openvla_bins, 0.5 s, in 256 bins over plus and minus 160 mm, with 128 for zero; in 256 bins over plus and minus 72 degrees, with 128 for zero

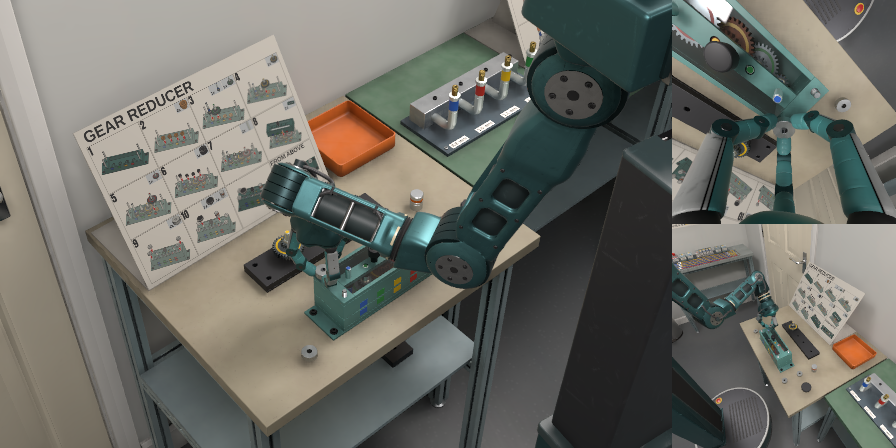R -21 75 1550, 1 71 71, -64 55 -54, 19, tips 0 -18 151, 15 9 151, -15 9 151. Base. Camera 1243, -1 -71 -71

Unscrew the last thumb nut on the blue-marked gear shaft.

128 129 128 127 70 69 33 128 128 128 128 128 128 128 128 128 128 128 128
